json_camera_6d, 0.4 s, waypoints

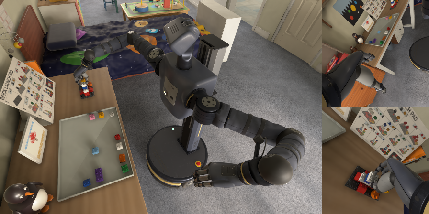R -552 -169 1242, -1 67 74, -93 27 -25, 14, tips 15 26 124, 15 66 125, 6 45 62, -10 42 56, -22 42 51. L 185 253 609, -2 67 74, 96 22 -17, 96, tips 15 12 123, 21 -106 124, 4 -106 125, -13 -107 122, -28 -104 102. Base. Camera 902, 2 -67 -74
{"right": {"position": [-0.552, -0.169, 1.242], "rotation": [0.365, 0.692, -0.622, -0.931, 0.266, -0.250], "gripper": 0.014, "thumb": [0.015, 0.026, 0.124], "index": [0.015, 0.066, 0.125], "middle": [0.006, 0.045, 0.062], "ring": [-0.010, 0.042, 0.056], "little": [-0.022, 0.042, 0.051]}, "left": {"position": [0.185, 0.253, 0.609], "rotation": [0.274, -0.710, 0.648, 0.962, 0.217, -0.169], "gripper": 0.096, "thumb": [0.015, 0.012, 0.123], "index": [0.021, -0.106, 0.124], "middle": [0.004, -0.106, 0.125], "ring": [-0.013, -0.107, 0.122], "little": [-0.028, -0.104, 0.102]}, "base": [0.000, 0.000, 0.000]}

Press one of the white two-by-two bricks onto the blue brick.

{"right": {"position": [-0.552, -0.161, 1.250], "rotation": [0.365, 0.692, -0.622, -0.931, 0.270, -0.246], "gripper": 0.000, "thumb": [0.017, 0.044, 0.118], "index": [0.018, 0.048, 0.119], "middle": [0.006, 0.045, 0.063], "ring": [-0.011, 0.042, 0.056], "little": [-0.022, 0.042, 0.051]}, "left": {"position": [0.184, 0.253, 0.609], "rotation": [0.274, -0.710, 0.648, 0.962, 0.216, -0.170], "gripper": 0.096, "thumb": [0.015, 0.012, 0.123], "index": [0.021, -0.106, 0.124], "middle": [0.004, -0.106, 0.125], "ring": [-0.013, -0.107, 0.122], "little": [-0.028, -0.104, 0.102]}, "base": [0.000, 0.000, 0.000]}
